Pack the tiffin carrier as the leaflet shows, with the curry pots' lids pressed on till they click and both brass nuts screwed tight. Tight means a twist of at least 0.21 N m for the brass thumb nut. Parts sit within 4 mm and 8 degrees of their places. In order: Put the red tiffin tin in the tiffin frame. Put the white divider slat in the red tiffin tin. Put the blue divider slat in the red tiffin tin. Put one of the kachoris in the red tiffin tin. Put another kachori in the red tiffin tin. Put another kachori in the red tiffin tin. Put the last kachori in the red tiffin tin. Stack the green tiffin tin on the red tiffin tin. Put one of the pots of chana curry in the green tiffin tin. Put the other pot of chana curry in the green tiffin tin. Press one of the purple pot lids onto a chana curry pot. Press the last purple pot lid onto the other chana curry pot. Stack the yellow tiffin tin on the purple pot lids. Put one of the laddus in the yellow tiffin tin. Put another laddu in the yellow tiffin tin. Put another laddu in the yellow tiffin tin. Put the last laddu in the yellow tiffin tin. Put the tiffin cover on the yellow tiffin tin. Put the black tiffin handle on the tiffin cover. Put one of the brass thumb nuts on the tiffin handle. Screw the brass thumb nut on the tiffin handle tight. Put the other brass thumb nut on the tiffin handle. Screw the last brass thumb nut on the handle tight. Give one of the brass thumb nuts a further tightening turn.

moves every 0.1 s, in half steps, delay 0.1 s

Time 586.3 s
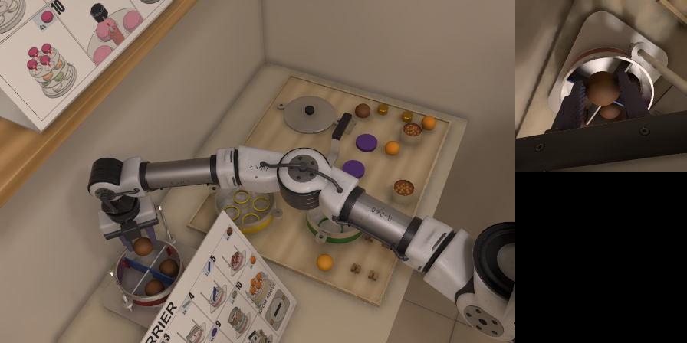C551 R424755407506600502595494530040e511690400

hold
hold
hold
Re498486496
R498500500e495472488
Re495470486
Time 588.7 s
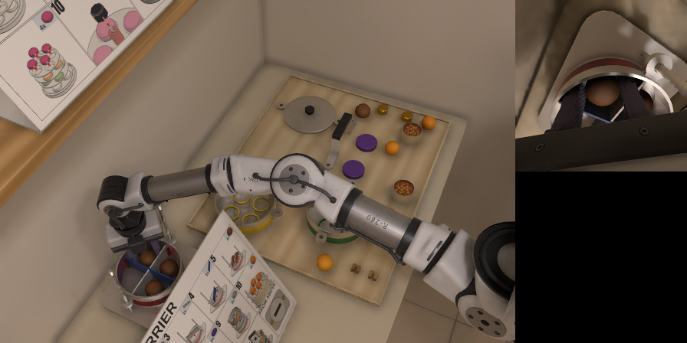C551 R424767407505600502595495530040e509687396

hold
hold
hold
R500498500
R500490500
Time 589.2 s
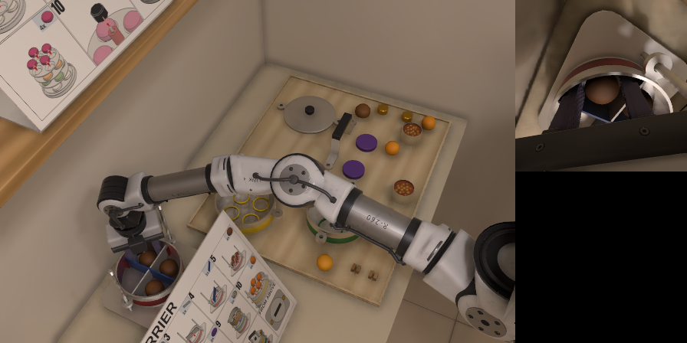C551 R424766407505600502595495530044e509687397

R500476500
R500448500
R500420500
R500394500
R502376500
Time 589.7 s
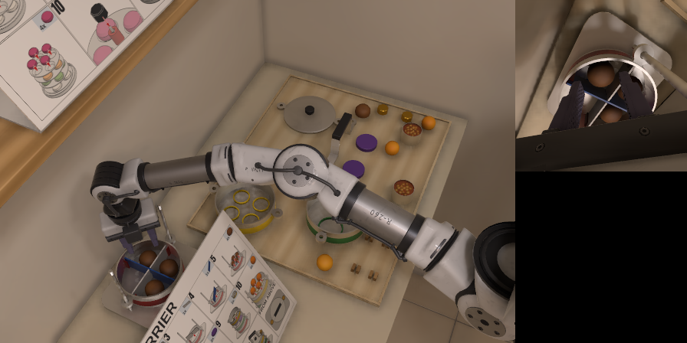C551 R424750407505600502595495530044e511678396

R508368507500502500500
R517372513500504500500
R540390533500512498500e535452519
R564414553500520498500e557454544
R585452573500526498500e579466570
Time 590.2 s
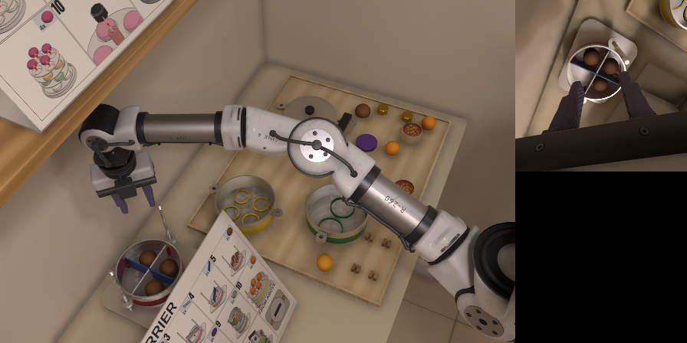C551 R432719414505600502597495522044e520664400

R596486581498530500500e592486585
R600512586498532500500e598506586
R600524586500532500500e597512575
R600528584500530498500e593518565
R600526582498530498500e592518553
